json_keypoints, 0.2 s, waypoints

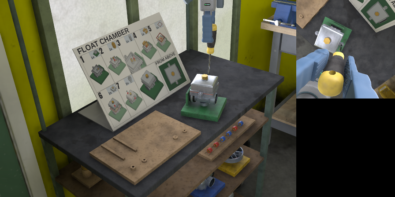R 548 40 254, -1 0 -100, 34 -94 -1, 32. Base. Camera 39 1119 745, 50 -69 -52, -83 -55 -7
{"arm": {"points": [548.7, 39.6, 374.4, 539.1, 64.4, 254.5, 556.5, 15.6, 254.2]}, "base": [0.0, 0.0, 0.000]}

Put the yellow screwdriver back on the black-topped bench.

{"arm": {"points": [549.7, 39.8, 378.1, 545.2, 49.5, 258.2, 553.1, 31.0, 258.1]}, "base": [0.0, -0.2, 0.000]}
